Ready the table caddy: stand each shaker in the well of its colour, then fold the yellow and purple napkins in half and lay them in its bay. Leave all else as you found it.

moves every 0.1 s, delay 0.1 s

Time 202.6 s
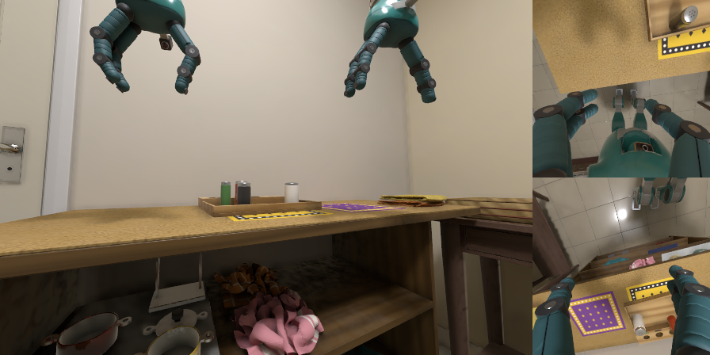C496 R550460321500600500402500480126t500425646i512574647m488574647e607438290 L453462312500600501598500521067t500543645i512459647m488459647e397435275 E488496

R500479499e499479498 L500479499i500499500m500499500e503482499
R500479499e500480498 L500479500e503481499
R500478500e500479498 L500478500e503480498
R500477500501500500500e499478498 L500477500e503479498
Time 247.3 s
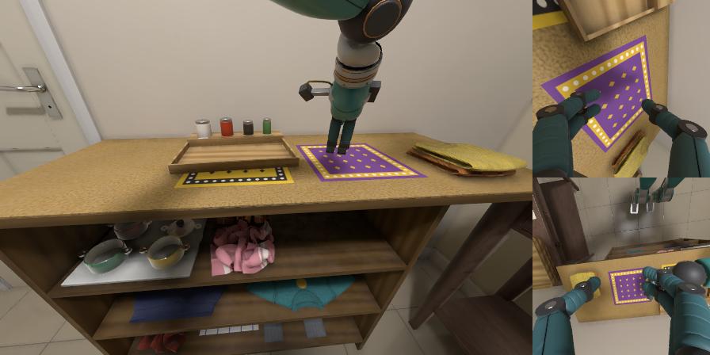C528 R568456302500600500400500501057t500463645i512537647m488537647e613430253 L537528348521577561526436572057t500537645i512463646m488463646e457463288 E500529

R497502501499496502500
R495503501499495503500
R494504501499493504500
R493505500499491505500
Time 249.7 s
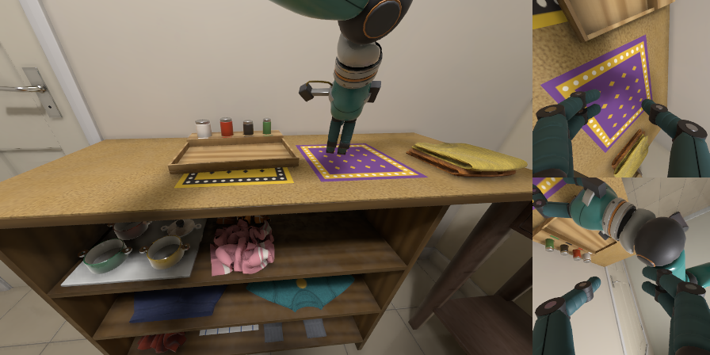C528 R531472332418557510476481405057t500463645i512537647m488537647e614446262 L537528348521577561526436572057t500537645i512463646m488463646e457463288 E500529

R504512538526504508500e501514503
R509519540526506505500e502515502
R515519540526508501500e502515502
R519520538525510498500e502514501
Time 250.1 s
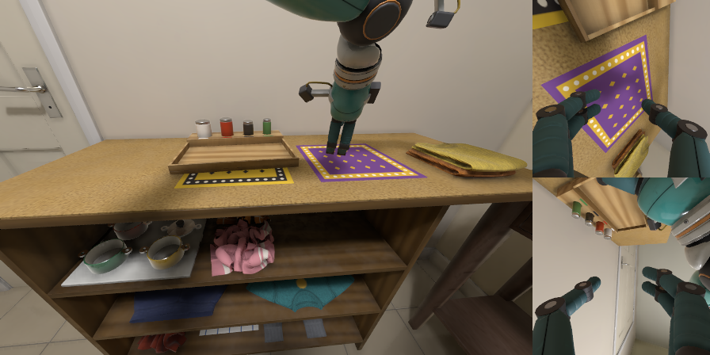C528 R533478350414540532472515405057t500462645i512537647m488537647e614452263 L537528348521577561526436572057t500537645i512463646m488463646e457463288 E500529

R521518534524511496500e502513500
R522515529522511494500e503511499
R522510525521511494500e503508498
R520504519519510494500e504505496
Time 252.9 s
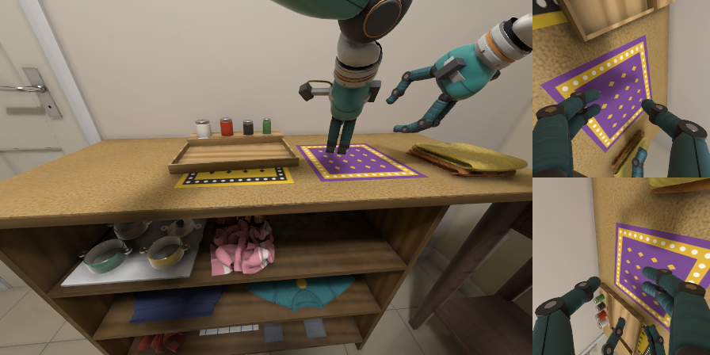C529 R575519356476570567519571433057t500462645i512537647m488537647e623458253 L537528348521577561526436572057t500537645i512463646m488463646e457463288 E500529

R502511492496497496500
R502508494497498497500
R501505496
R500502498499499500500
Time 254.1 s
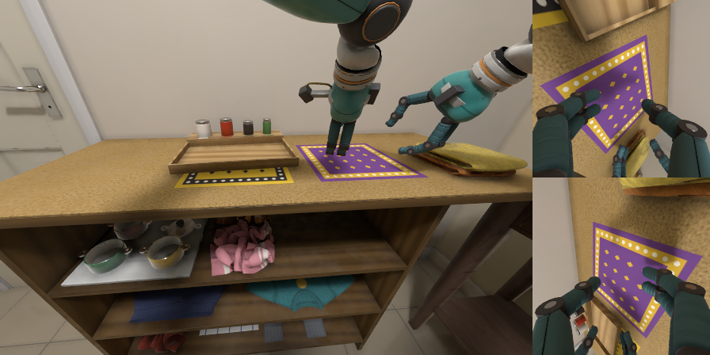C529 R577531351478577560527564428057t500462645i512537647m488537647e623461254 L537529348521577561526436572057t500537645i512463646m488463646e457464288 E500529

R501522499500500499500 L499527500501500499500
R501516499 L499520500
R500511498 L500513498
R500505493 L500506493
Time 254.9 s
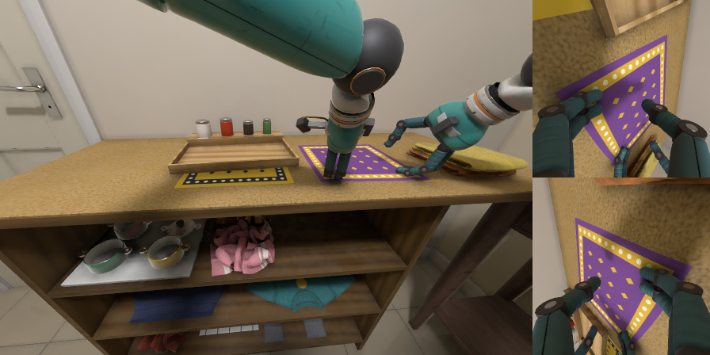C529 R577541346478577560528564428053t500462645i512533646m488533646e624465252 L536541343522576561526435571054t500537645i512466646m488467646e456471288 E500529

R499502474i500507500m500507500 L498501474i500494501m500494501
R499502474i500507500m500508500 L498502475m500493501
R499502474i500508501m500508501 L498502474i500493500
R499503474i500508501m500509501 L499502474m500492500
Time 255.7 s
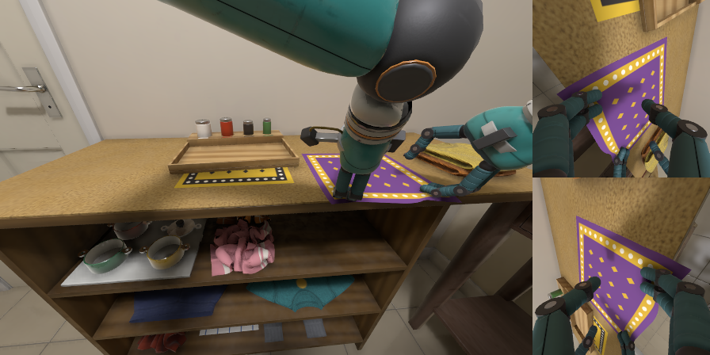C529 R576541327478577561528564429055t500462645i512534646m488534646e630462240 L535540324522576562525435571054t500537645i512465646m488466646e453469289 E500529

R504490485501500501500i500510501m500510501 L498489486502499500500e500489500
R509490481506501503500 L494490480506496499500
R513495477511501504500i500499500m500499500 L491495475511493497500i500502500m500501500
R512501476511500505500i500494499m500494499 L491502474511493497500i500505499m500505499
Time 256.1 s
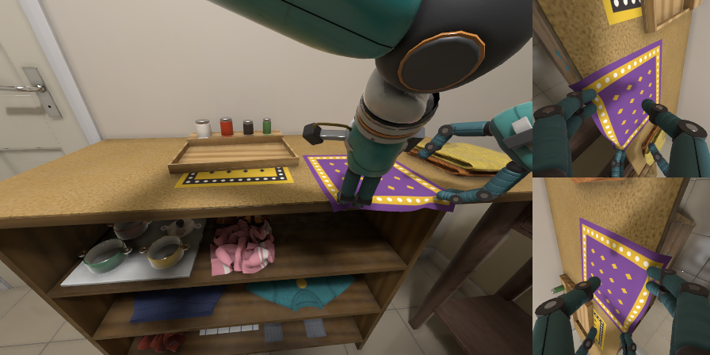C529 R578538320478574563527567431064t500462645i512544647m488544647e632458233 L534537317521573565523431569063t500537645i512457647m488457647e453466289 E500529

R510503479510499504500 L492503478510494497500m500506499
R509506482509500503500 L492506482509495498500
R506516488506500503500i500498500m500498500 L495516487506496499500i500502500
R503526494503500502500 L497526493504498499500
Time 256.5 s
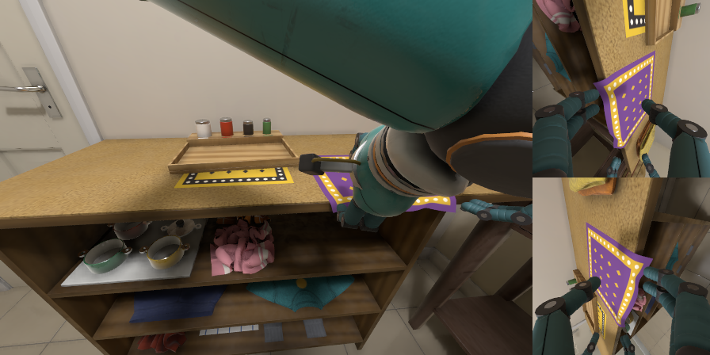C529 R582539311474562574523578442059t500462645i512538646m488538646e635457222 L530538307518561577514421559058t500537645i512462646m488462646e457470288 E500529

R502530500 L499531499
R500527506501500500500 L499527506
R499517514 L499518514
R498508520 L498508520
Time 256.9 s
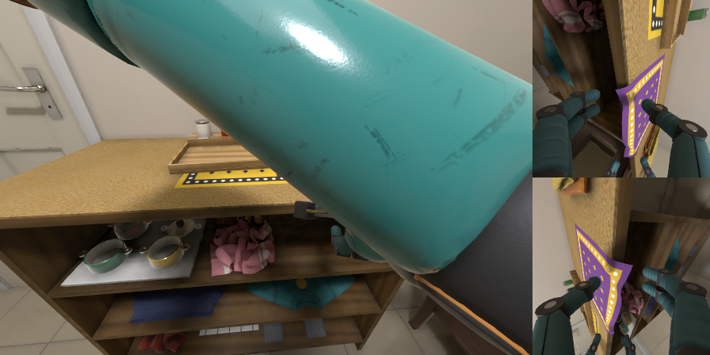C529 R583550310472560575521580444058t500462645i512537646m488537646e636466223 L529549307517558580512418557057t500537645i512463646m488462646e459479286 E500529

R498502521 L498502521
R498501517 L498501517
R500500509 L500500509
hold
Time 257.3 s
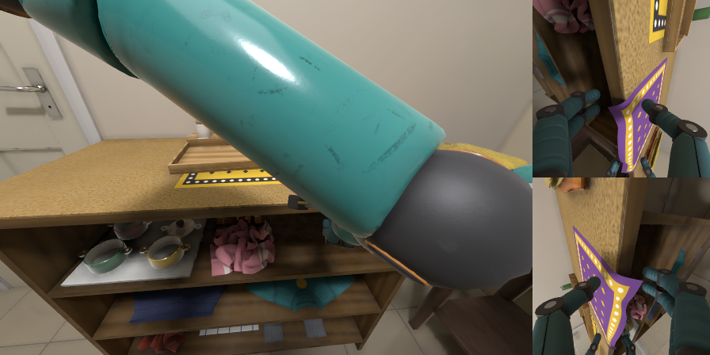C529 R582552318472559576521580445058t500462645i512537646m488537646e635471228 L528551315517558580512419557057t500537645i512463646m488462646e457479287 E500529

hold
hold
hold
R500498498t500505500i500495500m500495500 L500498498t500495500i500505500m500505500
R501495495 L500495495
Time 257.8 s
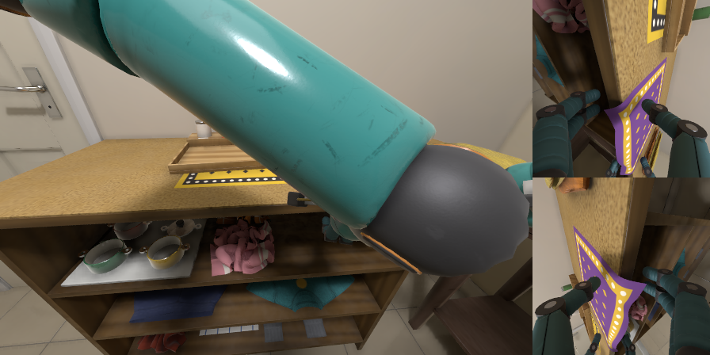C529 R582552319472559575522580445058t500462645i512537646m488537646e634471228 L528551315517558580512419557057t500537645i512463646m488462646e457479287 E500529

R501493493i500495500m500495500 L500492494i500505500
R501492493t500504500i500495500m500495500 L500492494t500496500i500505500m500505500
R501491496t500504500i500495500m500495500 L500492495t500496500i500505500m500505500
R501492498t500505500i500495500m500495500 L500492498t500496500i500505500
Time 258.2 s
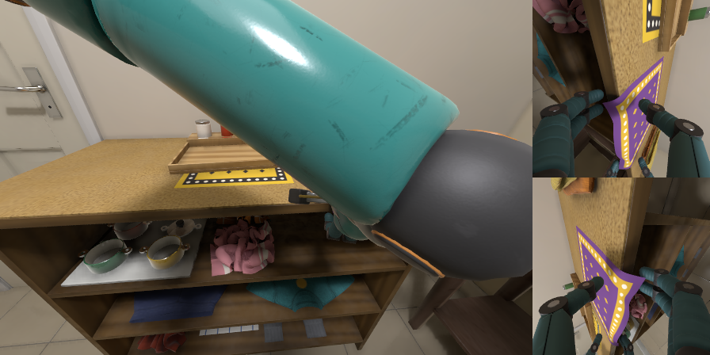C529 R583549316473560576521580444048t500467645i512532647m488532647e635468226 L528548313517558580512419557048t500532645i512468646m488467646e457477287 E500529

R501492500t500504500i500495500m500495500 L499492500t500496500i500505500m500505500
R500493501t500504500i500495500m500495500 L499493500t500496500i500505500m500505500
R500495500t500504500i500495500m500495500 L500496500t500496500i500505500
Rt500504500i500495500m500495500 L500498500t500496500i500505500m500504500
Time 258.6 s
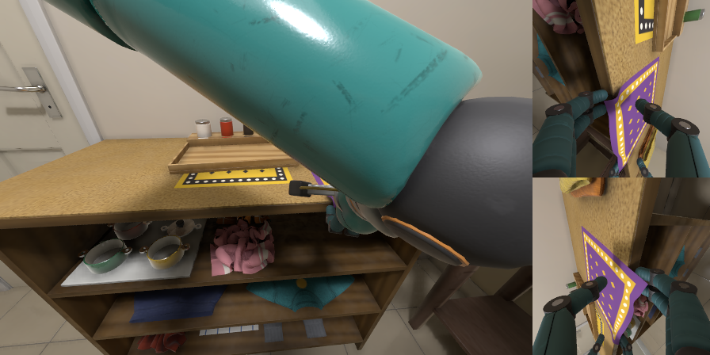C529 R583546316472559576521580445037t500472645i512527647m488527647e635465226 L528545312517558580512419557037t500528645i512474646m488473646e456475287 E500529

R501500499t500504500i500495500m500495500 L500500499t500496500i500505500m500504500
R501501499t500504500i500495500m500495500 Lt500496500i500505500m500504500
R501502499t500504500i500495500m500495500 L500502498t500496500i500505500m500504500
R501502499t500504500i500495500m500495500 L499502498t500496500i500505500m500504500
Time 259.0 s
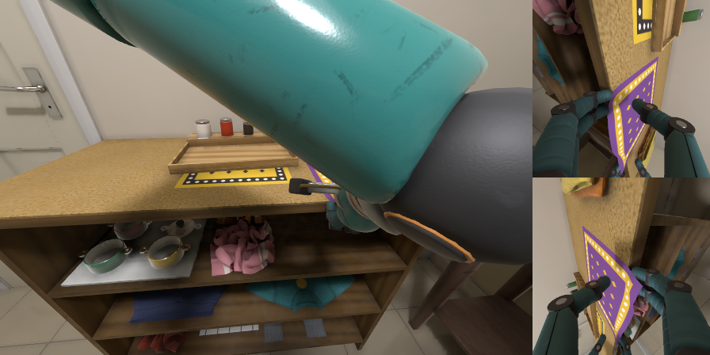C529 R583545316472560575521580444027t500477645i512521647m488521647e635464225 L528544312517558580512419557027t500523645i512480646m488477646e456475288 E500529

R500502498t500504500i500495500m500495500 L499502498t500496500i500505500m500504500
R500502498t500504500i500495500m500495500 L499502499t500496500i500505500m500504500
R501502498t500504500i500495500m500495500 L500502498t500496500i500505500m500504500
R501502499t500504500i500495500m500495500 L500502498t500496500i500499500m500504500
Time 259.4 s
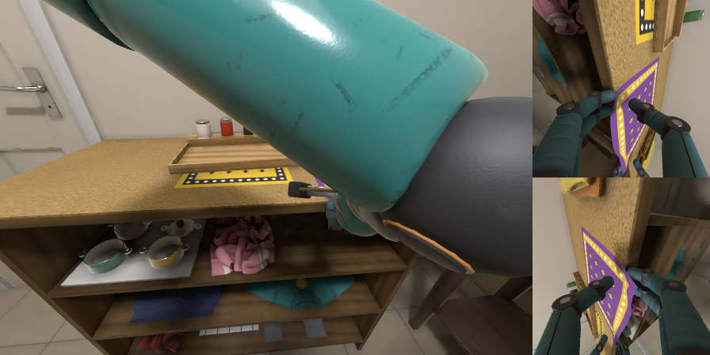C529 R583546315472559576522580445017t500482645i512515647m488515647e635465225 L528545311517558580512419557018t500518645i512485647m488482646e456475287 E500529

R501502499t500504500i500495500m500495500 L500502498t500496500i500499500m500504500
R501502498t500504500i500495500m500495500 L499502498t500496500i500498500m500504500
R501502498t500504500i500495500m500495500 L499503498t500496500m500504500
R500502498t500504500i500495500m500495500 Lt500496500m500504500
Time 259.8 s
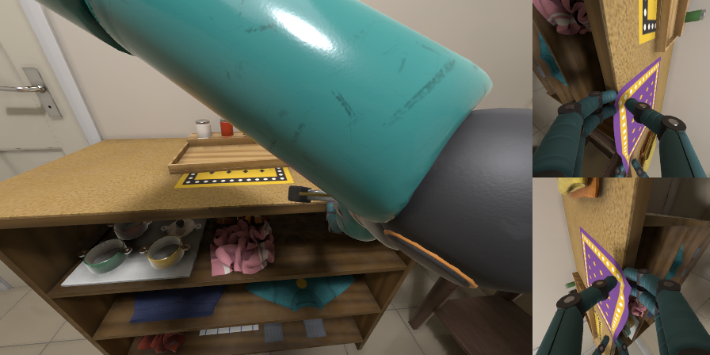C529 R584547314472560575522580445007t500486645i512510647m488510647e635465224 L528546311517558580512419557011t500514645i512485647m488486646e457476287 E500529

R500502499t500504500i500495500m500495500 L500501499t500496500m500504500
R500499500t500504500i500495500m500495500 L500499500t500496500m500504500
R500492502499500500500t500504501i500494500m500495500 L500493502t500496500m500505500
R500485505498500500500t500504501m500495500 L500485505498499500500t500496500m500505500
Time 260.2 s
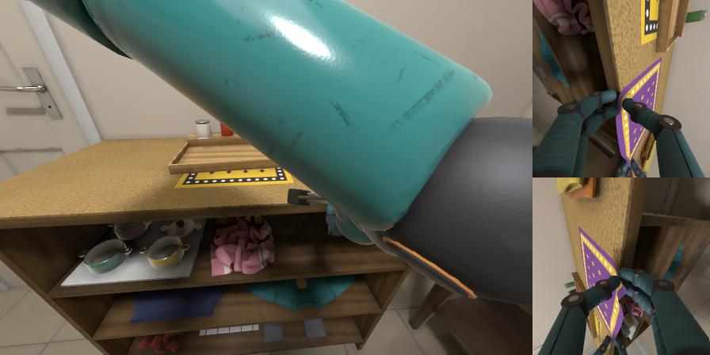C529 R584548314472559576521580445000t500491645i512505647m488505647e635465224 L528547310517558580512419557004t500509645i512485647m488490646e457477287 E500529

R499481508496500499500t500506500 L499481508495499500500t500499500m500502500
R499480509493500499500t500504498i500496498m500496498 L499480509492500499500t500498499i500504499m500502499
R499482508492500499500t500508497i500493497m500493497 L499482509492500499500t500494497i500507498m500504498
R500486507492500500500t500511495i500490496m500490496 L499485507493500499500t500492496i500508497m500506497
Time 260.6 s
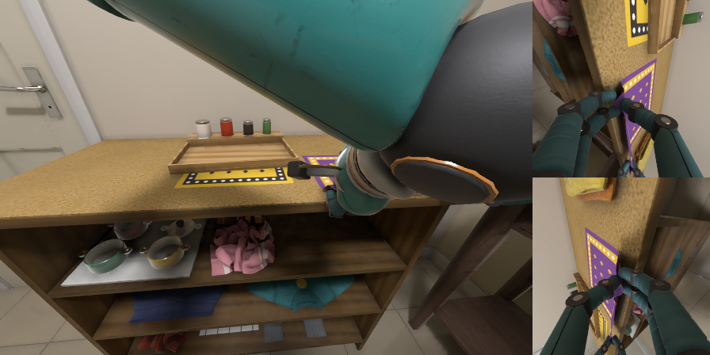C529 R584540317473564572522577440000t500492647i512504648m488504648e634458226 L527539313517563576511423562000t500507645i512486647m488494647e453471289 E500529

R500492504494500500500t500512494i500489495m500490495 L500492504495500500500t500493497i500506498
L501497501
Rm500490495
Ri500491496
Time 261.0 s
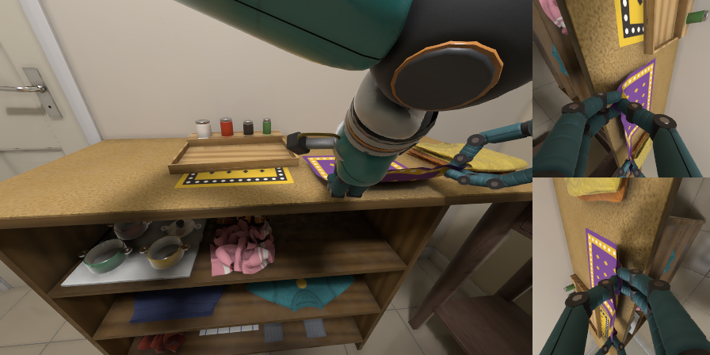C529 R584536319473570566522571434000t500492646i512502648m488503648e633454228 L527535315517569571511427568000t500503643i512492644m488494646e450467289 E500529

hold
hold
Lt500496498
hold
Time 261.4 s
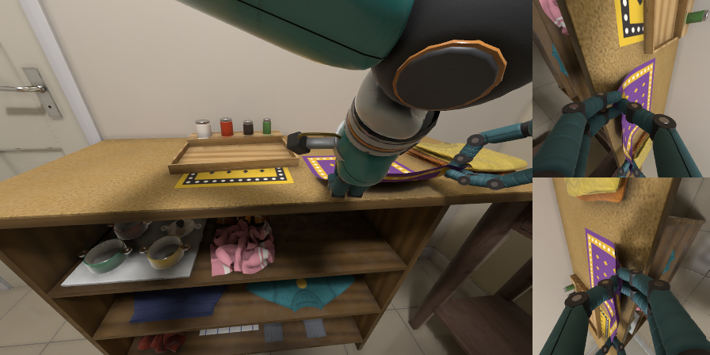C529 R584536319473570566522571434000t500492646i512502647m488503648e633454228 L527535315517568571511427568000t500503643i512492644m488494646e450467289 E500529

hold
R499491503499500500500 L499491503499500500500e497490501
R499480507498500500500 L499480507498500499500e494483501
R500469510497500499500 L499469511496500499500
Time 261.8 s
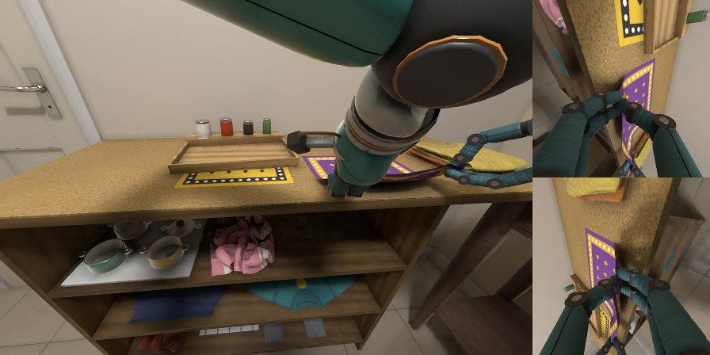C529 R584535319473570566522571433000t500492646i512502647m488503648e633453228 L527534315517569571511428568000t500502643i512492644m488494646e450466289 E500529

R500461513496500499500 L499462512495500500500
R497455514495500500500 L498454514495500500500
R495452514493499500500 L496450514494500499500
R491449512493499499500 L492448513493500499500
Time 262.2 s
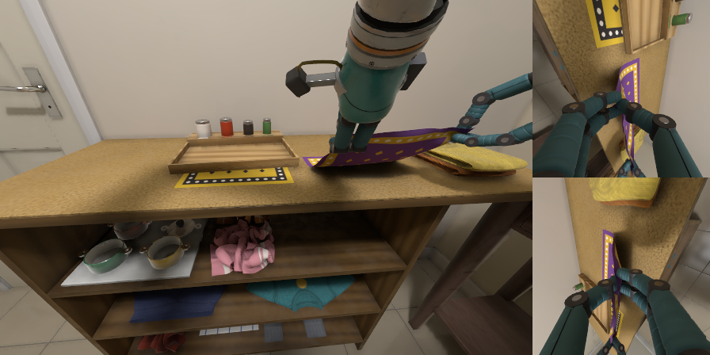C529 R583519324474574562522567429000t500492646i512502647m488503648e632448227 L527518320517573566511432572000t500502643i512492644m488494646e445455289 E500529

R487449510493500499500t500512495 L489448511493501499500
R482450508492500499500 L484447508493501499500
R478453506492500500500 L479451506492500500500
R469462504494499500500 L469460504493499500500
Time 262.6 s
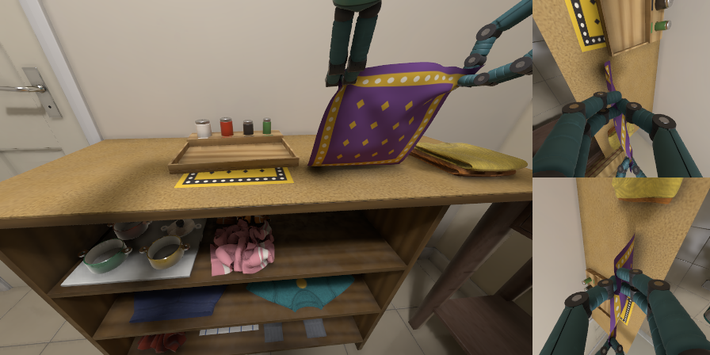C529 R578497329475581553523559422000t500492646i512502647m488503648e629444233 L522495325519579558510440579000t500502643i512492644m488494646e437443287 E500529

R459473502495499499500 L458471501495499499500e461485491
R450486500497499499500 L450485499497499499500e453491489
R446495499498499499500 L446494497498498500500
R446499498499499500500e480494530 L446500496
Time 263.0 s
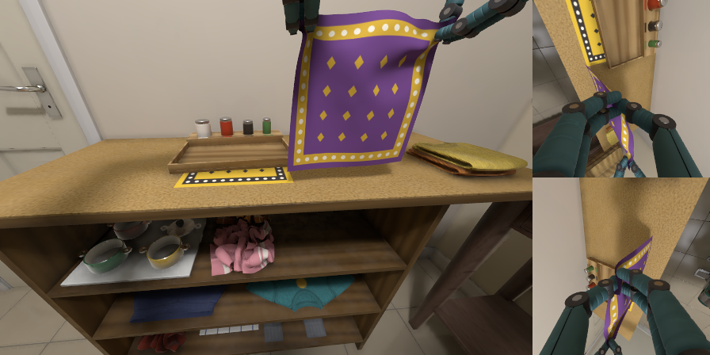C529 R561485330474585547525552419000t500492646i512502647m488503648e623441245 L505482326519583552509446584000t500502643i512492644m488494646e420436283 E500529

R446501498499498500500e477494531 L446501496499498500500
R446501498e473494532 L446501495499498500500
R446502498499498500500e470495532 L445502496
R446498499 L446499496499499500500
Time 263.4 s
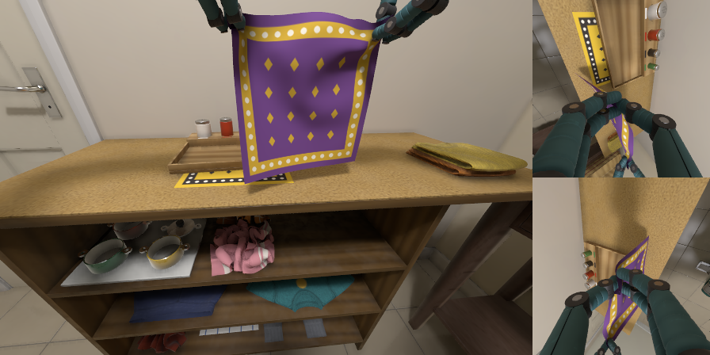C528 R537485329474586545527551418000t500492646i512502647m488503648e613439260 L481483324517584551506447585000t500502643i512492644m488494646e399438275 E500529

R447501498499499500500 L447501496499498500500
R453507500499499500500 L454507499499498500500
R464513504 L464513502
R478519511500499501500 L478519509
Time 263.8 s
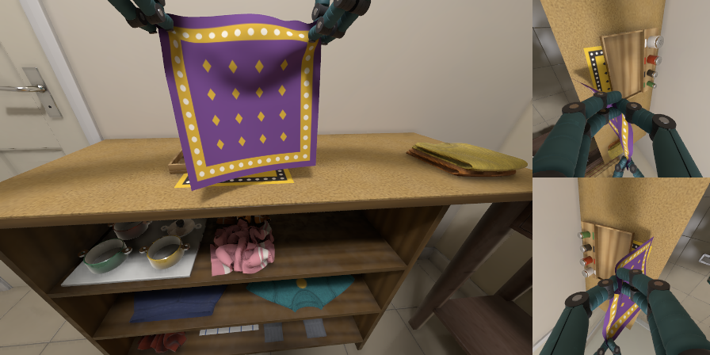C528 R515486329473586543528550418000t500492647i512502647m488503648e598438272 L459484322516585551504448585000t500502643i512492644m488494646e382440262 E500529

R491521518 L491520517
R496516525501499500500 L497516526501499501500
R496508532502500500500e486506509 L496509533e508504511
R494505535502500501500e484505509 L495505535502500500500
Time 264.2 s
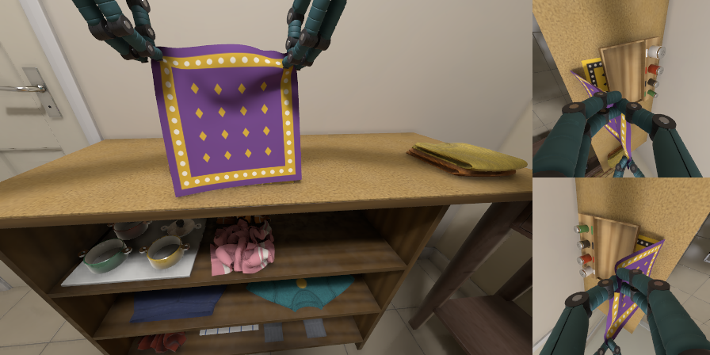C529 R508494336472586543529550419000t500492647i512502647m488503648e591443278 L452491329515585551504448585000t500502643i512492644m488494646e379445262 E500529

R494505536502500501500 L494504535503500500500
R495508534503500501500 L495509534503500500500
R495511533504500501500 L496512534503500500500
R496515532505500501500 L496516532505500501500
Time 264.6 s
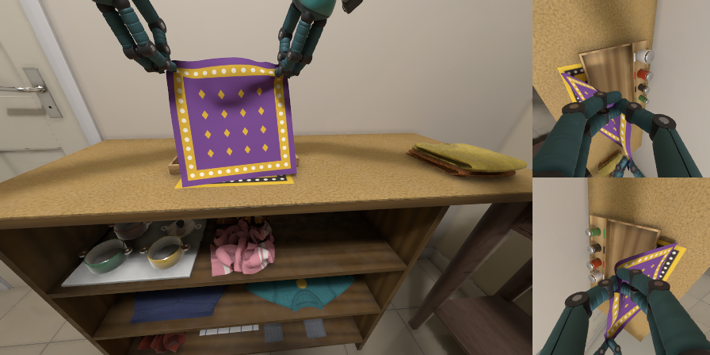C528 R506497351471584546529553420000t500492646i512502647m488503648e584446282 L450495344515583553505445584000t500502643i512492644m488494646e383448267 E500529

R496519530506500501500 L496520530506500501500
R495521529506500501500 L496521528506500501500
R495522529506500501500 L496521528506499501500
R496522529506500501500 L496522529506499501500
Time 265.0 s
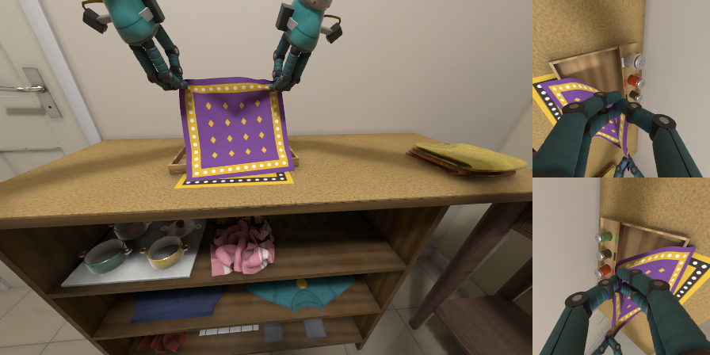C529 R504505365470580551528559424000t500492646i512502647m488503648e578454286 L448502358514579559506440580000t500502643i512492644m488494646e387453271 E500529

R496521528506501501500e484515506 L496522528506500500500
R497517523505501501500 L496517523505500500500
R497512517504500500500 L497512517504500501500
R499506510503500500500 L499507509
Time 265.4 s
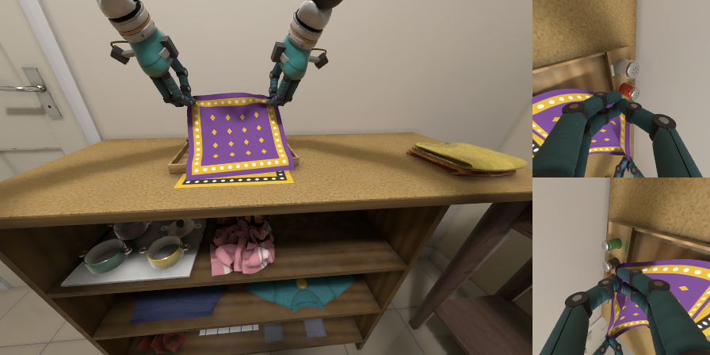C529 R503513376470576558527565429000t500492646i512502648m488503648e571460289 L446511369513575565506434575000t500502643i512492644m488494646e390460275 E500529

R499503503 L500503503501500500500
hold
L500500500
hold
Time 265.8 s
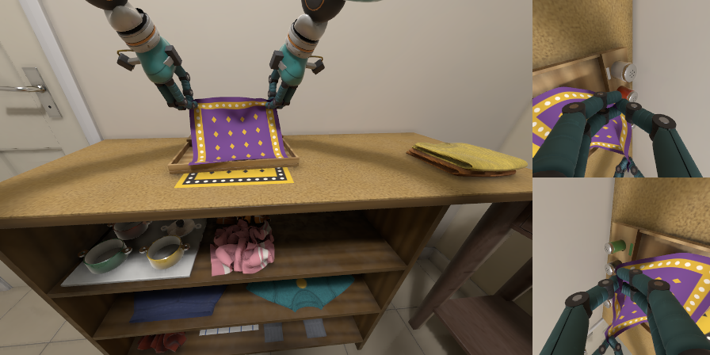C529 R502515379470574560527567431000t500492646i512502648m488503648e569462289 L446513372513573567506432573000t500502643i512492644m488494646e391461276 E500529

hold
hold
hold
hold
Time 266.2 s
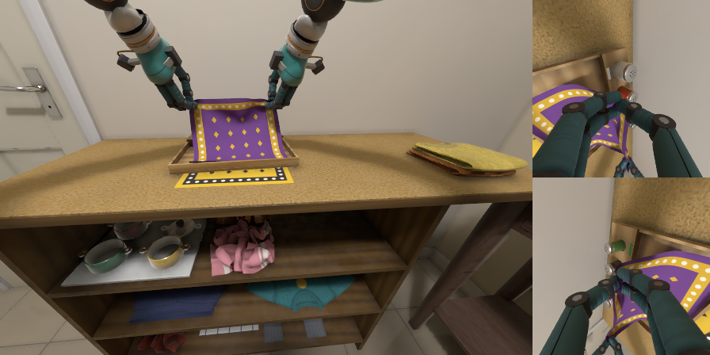C529 R502515379470574560527567431000t500492646i512502648m488503648e569462289 L446513372513573567506432573000t500502643i512492644m488494646e391462276 E500529

hold
hold
hold
hold
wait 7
